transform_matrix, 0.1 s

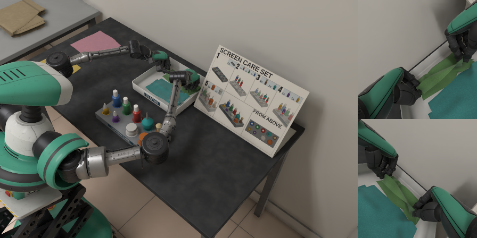R 776 -221 42, 15 11 -98, 97 17 17, 0, tips 13 40 126, 21 51 126, 4 48 126, -12 47 121, -28 49 109. L 800 -69 34, 13 -14 -98, -96 24 -17, 0, tips 15 -45 123, 21 -57 126, 4 -52 124, -13 -49 122, -28 -52 109. Base. Camera -159 -912 1124, 52 41 -75, 62 -78 1
right matrix: -0.185 0.972 0.148 0.776 0.979 0.169 0.112 -0.221 0.084 0.166 -0.983 0.042; gripper: 0.000; thumb: 0.013 0.040 0.126; index: 0.021 0.051 0.126; middle: 0.004 0.048 0.126; ring: -0.012 0.047 0.121; little: -0.028 0.049 0.109
left matrix: -0.261 -0.956 0.134 0.800 -0.960 0.242 -0.143 -0.069 0.105 -0.166 -0.981 0.034; gripper: 0.000; thumb: 0.015 -0.045 0.123; index: 0.021 -0.057 0.126; middle: 0.004 -0.052 0.124; ring: -0.013 -0.049 0.122; little: -0.028 -0.052 0.109
base: 0.000 0.000 0.000

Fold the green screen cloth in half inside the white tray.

right matrix: -0.185 0.972 0.148 0.776 0.979 0.169 0.112 -0.221 0.084 0.166 -0.983 0.041; thumb: 0.016 0.061 0.119; index: 0.020 0.039 0.121; middle: 0.004 0.043 0.123
left matrix: -0.261 -0.956 0.134 0.801 -0.960 0.242 -0.143 -0.069 0.105 -0.166 -0.981 0.033; thumb: 0.017 -0.053 0.119; index: 0.020 -0.048 0.123; middle: 0.004 -0.052 0.123; little: -0.027 -0.052 0.109
